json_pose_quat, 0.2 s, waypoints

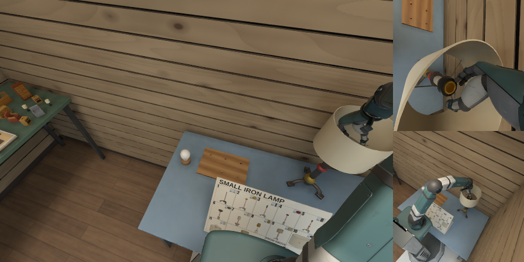R 591 -226 1140, -14 -54 -83, 73 51 -45, 50, tips 15 15 124, 23 80 125, 6 80 125. Base. Camera 12 197 1693, 60 20 -78, 32 -95 0
{"arm": {"position": [0.591, -0.226, 1.140], "rotation": [0.052, 0.404, 0.867, -0.286], "gripper": 0.050, "thumb": [0.015, 0.015, 0.124], "index": [0.023, 0.080, 0.125], "middle": [0.006, 0.080, 0.125]}, "base": [0.000, 0.000, 0.000]}

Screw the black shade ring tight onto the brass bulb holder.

{"arm": {"position": [0.589, -0.226, 1.142], "rotation": [0.075, 0.180, 0.922, -0.334], "thumb": [0.015, 0.014, 0.124], "index": [0.023, 0.080, 0.126]}}
